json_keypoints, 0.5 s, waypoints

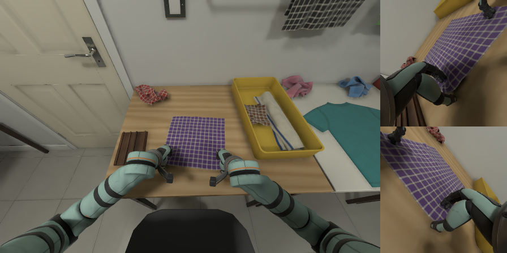R 349 -122 12, 0 0 -100, 100 7 0, 43, tips 12 11 105, 18 67 105, 3 67 105. L 367 94 13, 0 0 -100, -97 26 0, 43, tips 13 -11 104, 18 -67 105, 4 -66 105. Base. Head 0 46. Camera 141 0 550, 59 0 -80, 0 -100 0
{"right": {"points": [349.1, -122.1, 132.4, 317.9, -124.1, 12.3, 381.0, -120.0, 12.5], "thumb": [12.3, 11.3, 104.6], "index": [17.6, 67.0, 105.4], "middle": [3.2, 67.2, 105.1]}, "left": {"points": [367.0, 93.8, 132.8, 336.2, 101.8, 12.9, 396.9, 85.6, 12.7], "thumb": [12.8, -11.2, 104.5], "index": [17.5, -66.9, 105.2], "middle": [3.5, -66.4, 105.3]}, "base": [0.0, 0.0, 0.000], "head": [-0.001, 0.799]}

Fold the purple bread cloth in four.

{"right": {"points": [352.7, -122.1, 131.0, 328.7, -123.7, 11.0, 376.5, -120.5, 11.0], "thumb": [13.0, 19.5, 104.1], "index": [17.6, 60.6, 104.9], "middle": [3.2, 63.2, 105.1]}, "left": {"points": [369.8, 93.6, 129.6, 348.4, 99.0, 9.7, 390.8, 87.7, 9.6], "thumb": [13.3, -27.9, 101.8], "index": [17.5, -55.9, 103.9], "middle": [3.5, -60.2, 104.2]}, "base": [0.0, 0.2, 0.000]}
